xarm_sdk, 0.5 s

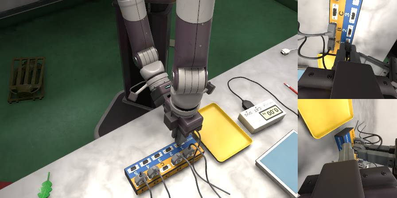R 367 324 861, 54 68 -50, 31 39 87, 0. L 420 338 882, 1 0 -100, -62 -78 -1, 14. Camera 800 400 1486, -60 -24 -76, -36 93 -1
right.set_servo_cartesian([367.1, 323.7, 861.4, 120.1, -0.3, 141.6])
right.set_gripper_position(0)
left.set_servo_cartesian([420.3, 338.0, 882.3, -179.7, -0.6, -38.4])
left.set_gripper_position(124)

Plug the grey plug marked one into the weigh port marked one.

right.set_servo_cartesian([367.3, 324.1, 861.3, 120.1, -0.3, 141.6])
left.set_servo_cartesian([419.1, 338.4, 878.6, -179.7, -5.6, -38.4])
left.set_gripper_position(0)
